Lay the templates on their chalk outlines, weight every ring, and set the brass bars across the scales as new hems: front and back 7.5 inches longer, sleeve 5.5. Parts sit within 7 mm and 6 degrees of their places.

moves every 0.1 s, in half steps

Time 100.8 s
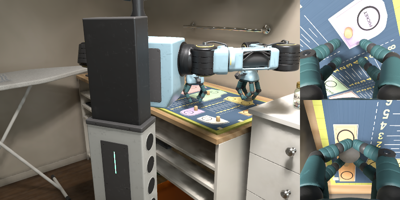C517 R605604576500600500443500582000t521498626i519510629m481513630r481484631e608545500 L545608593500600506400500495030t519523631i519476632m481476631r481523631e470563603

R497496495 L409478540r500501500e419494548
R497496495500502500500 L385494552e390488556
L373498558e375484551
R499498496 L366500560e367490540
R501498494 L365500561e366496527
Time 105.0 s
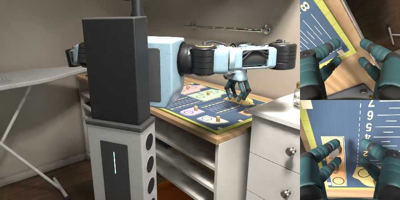C517 R591605581501600498444502583032t518476631i519524631m481524631r481476631e608545507 L472605647499600507400500494031t519524631i519476632m481476631r481524631e403556610

R363498562496500498500 L488498571504498499500
R360498564e464500617 L490496570
R360498564499500498500e450496619 L490496570
R360496564499498498500e439496619 L490496570503498501500
R362496563497498499500e428500617 L490498570
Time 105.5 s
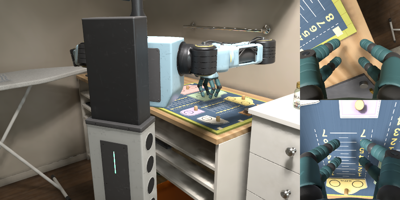C517 R564605594503600496444505583032t518476631i519524631m481524631r481476631e599544532 L470604661499600508400500493031t519524631i519476632m481476631r481524631e409555612

R363498565497498499500e416502611 L490498570
R363498565497500499500e404502607 L490496570504498499500
R363498565499500498500 L491496569
R369496560499500498500 L492496566
R380498555499500498500 L493496561
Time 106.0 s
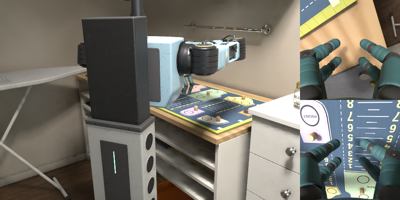C517 R531604610505600492443509582032t518476631i519524631m481524631r481476631e578545556 L467604679500600509400500492031t519524631i519476632m481476631r481524631e418554615

R407498542 L494498545
R437498528 L498496528
R470498513 L499496513
hold
R499500498 L501498497503500501500
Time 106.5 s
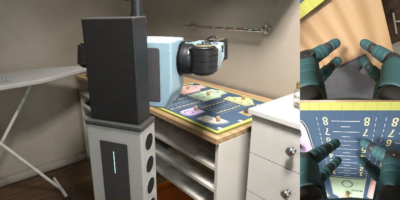C517 R518604616506599492443510582032t518476631i519524631m481524631r481476631e565546562 L467604686499600509400500492031t519524631i519476632m481476631r481524631e424553616

hold
R501500497500498500500
hold
hold
hold
hold
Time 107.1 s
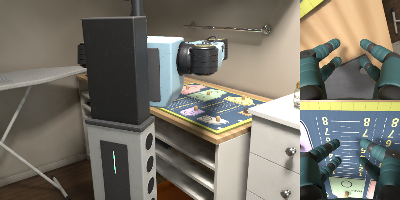C517 R518604616506599492443510581032t518476631i519524631m481524631r481476631e564546562 L467604685499599510400500492031t519524631i519476632m481476631r481524631e424553616

R503498498 L503498498
R505498497 L505498497
hold
hold
hold
hold
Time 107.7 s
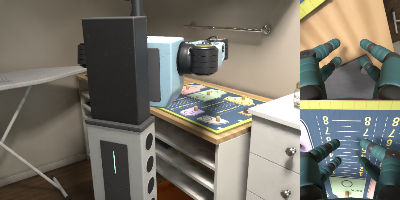C517 R518604616506600492443510581032t518476631i519524631m481524631r481476631e565546562 L467604685499599510400500492031t519524631i519476632m481476631r481524631e424553616

B502503500
B505509500
B510517500
B514525499
B518532499
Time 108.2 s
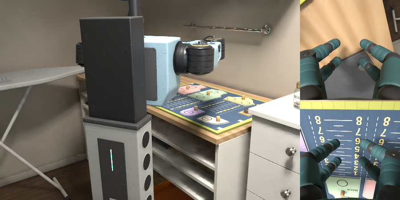C517 R515604622505600492443510581032t518476631i519524631m481524631r481476631e561546568 L464604691499599510400500492031t519524631i519476632m481476631r481524631e420553622

L497500499 B522538499
B525544500
B528549499
B531554499
B534558499
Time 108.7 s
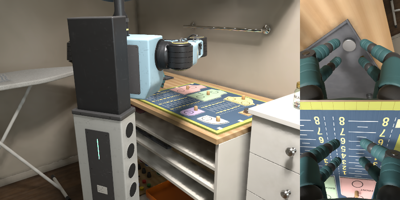C517 R499604644506600492443510582032t518476631i519524631m481524631r481476631e545546590 L448604713499599510400500492031t519524631i519476632m481476631r481524631e405553645

B535561499
B536562499
B536563499
B536563499
B535562499
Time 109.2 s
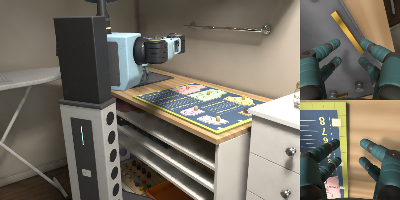C517 R478604675506599492443510582032t518476631i519524631m481524631r481476631e524546621 L427604745500599510400500492031t519524631i519476632m481476631r481524631e384553676

B534559499
B533556499
B530552499
B527548499
B524543499
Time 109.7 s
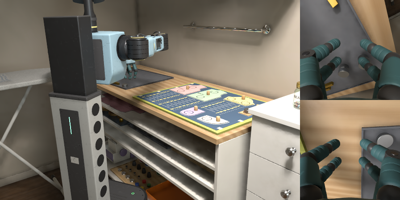C517 R459604703506599492444510582032t518476631i519524631m481524631r481476631e506546648 L409604772500600510400500493031t519524631i519476632m481476631r481524631e365553703

B521536500
B517529500
B513522500
B508515499
B504507500
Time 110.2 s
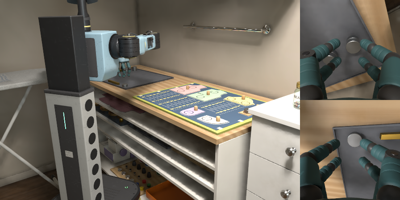C517 R450604716506599492444510582032t518476631i519524631m481524631r481476631e496546661 L400604786500600510400500493031t519524631i519476632m481476631r481524631e356553717

hold
hold
hold
hold
hold
